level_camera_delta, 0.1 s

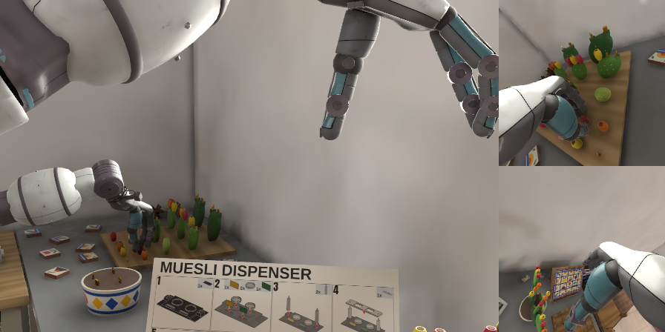R 153 69 551, 10 99 -3, 95 -10 -28, 119, tips 21 -14 152, 30 130 154, 6 130 155. L -323 580 1592, -1 100 0, -40 0 -92, 23, tips 22 -37 154, 34 -81 155, 9 -80 155. Camera 629, 0 21 98, 100 -1 0

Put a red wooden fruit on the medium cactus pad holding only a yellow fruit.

R500500500t500500500i500500500m500500500 L500507500500500499490t500495500i500507500m500506500
